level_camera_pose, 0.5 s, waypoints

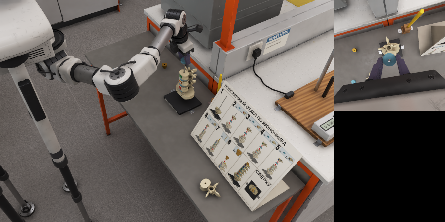R 82 904 1095, 20 97 13, 53 0 -85, 36. Base. Camera 1171, 0 75 66, 100 -1 0
R520726524520597513553500415036 B500500500

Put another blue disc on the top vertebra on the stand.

R520739523538589524553500415035
